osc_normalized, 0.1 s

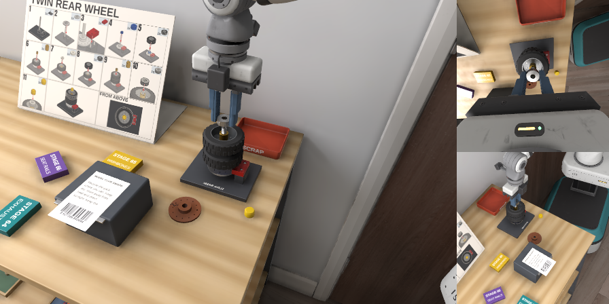R 631 -203 158, 1 -1 -100, -97 24 -1, 26. Camera 553 304 492, 10 -77 -63, -99 -17 4

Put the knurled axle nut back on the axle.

[0.000, 0.000, -0.039, 0.000, 0.000, 0.000, 0.99]
